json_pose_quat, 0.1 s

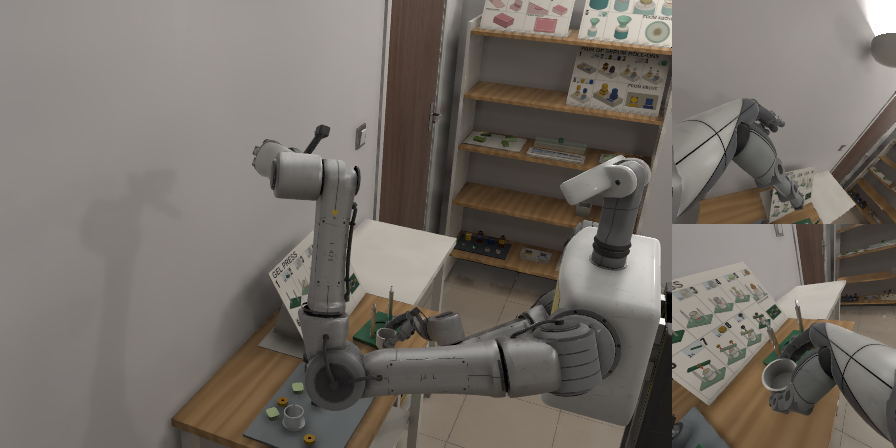R 574 -326 95, 73 17 -66, 22 -97 -1, 51, tips 13 16 134, 25 83 136, 7 84 135, -11 46 60. L 651 109 767, -4 -89 -45, -98 13 -16, 104, tips 9 10 133, 25 -112 135, 7 -113 135, -11 -113 131. Base. Camera 102 1242 1252, 34 -83 -44, -92 -39 3
{"right": {"position": [0.574, -0.326, 0.095], "rotation": [0.051, -0.907, -0.100, -0.406], "gripper": 0.051, "thumb": [0.013, 0.016, 0.134], "index": [0.025, 0.083, 0.136], "middle": [0.007, 0.084, 0.135], "ring": [-0.011, 0.046, 0.060]}, "left": {"position": [0.651, 0.109, 0.767], "rotation": [0.347, 0.531, -0.666, 0.393], "gripper": 0.104, "thumb": [0.009, 0.010, 0.133], "index": [0.025, -0.112, 0.135], "middle": [0.007, -0.113, 0.135], "ring": [-0.011, -0.113, 0.131]}, "base": [0.000, 0.000, 0.000]}

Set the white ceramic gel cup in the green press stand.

{"right": {"position": [0.569, -0.382, 0.088], "rotation": [0.013, -0.911, -0.025, -0.410], "gripper": 0.037, "thumb": [0.013, 0.034, 0.131], "index": [0.024, 0.074, 0.135], "middle": [0.006, 0.075, 0.133], "ring": [-0.011, 0.045, 0.061]}, "left": {"position": [0.651, 0.110, 0.767], "rotation": [0.347, 0.532, -0.665, 0.393]}}
